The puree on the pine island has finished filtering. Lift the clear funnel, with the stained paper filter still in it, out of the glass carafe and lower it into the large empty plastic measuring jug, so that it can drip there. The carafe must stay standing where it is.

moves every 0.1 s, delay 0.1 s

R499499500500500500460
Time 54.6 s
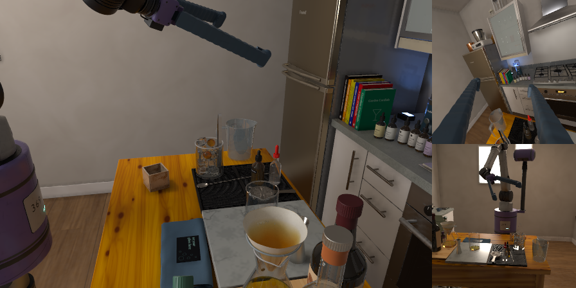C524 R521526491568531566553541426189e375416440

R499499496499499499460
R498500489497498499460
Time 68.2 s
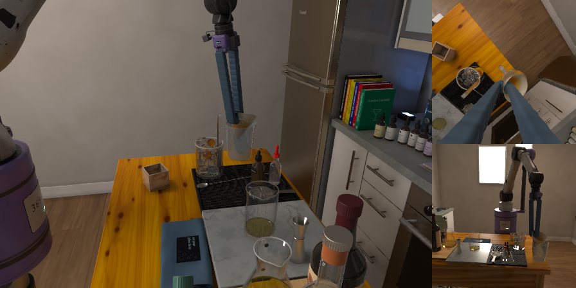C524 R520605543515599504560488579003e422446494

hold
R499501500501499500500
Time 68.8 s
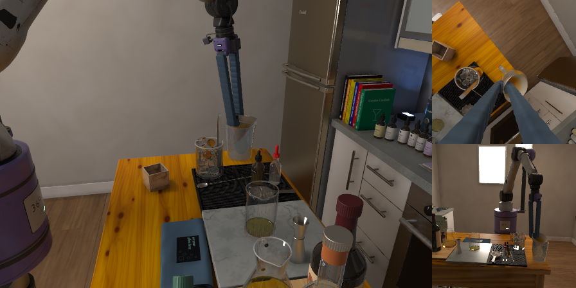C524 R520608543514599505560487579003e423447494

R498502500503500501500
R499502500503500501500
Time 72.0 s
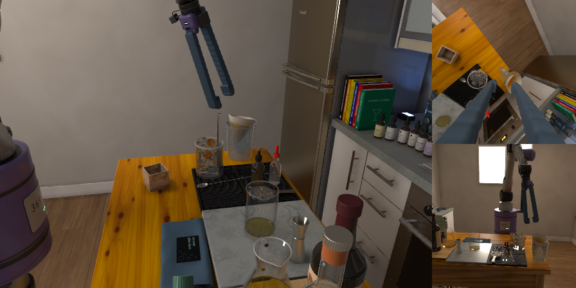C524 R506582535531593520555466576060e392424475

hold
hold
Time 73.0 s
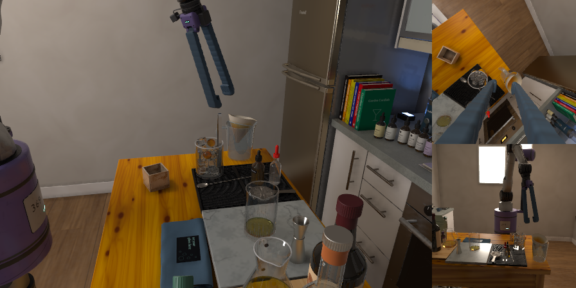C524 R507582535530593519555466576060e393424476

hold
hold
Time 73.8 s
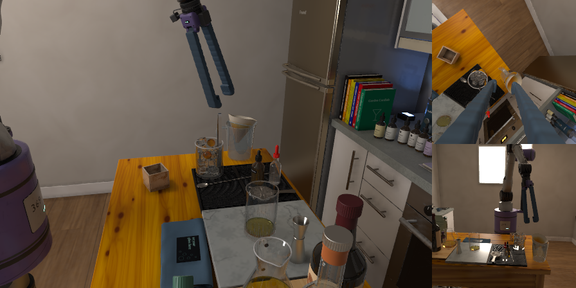C524 R507582535530593519555466576060e393424476

hold
hold
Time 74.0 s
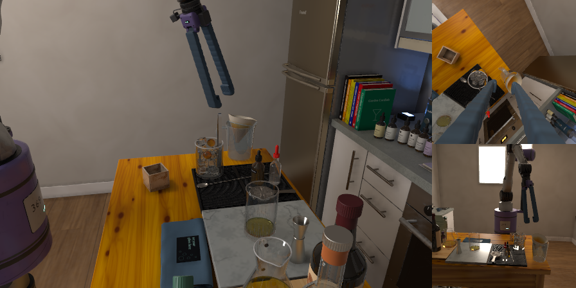C524 R507582535530593519555466576060e393424476

hold
hold
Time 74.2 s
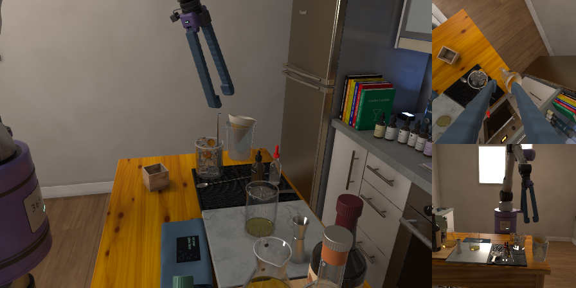C524 R507582535530593519555466576060e393424476

done
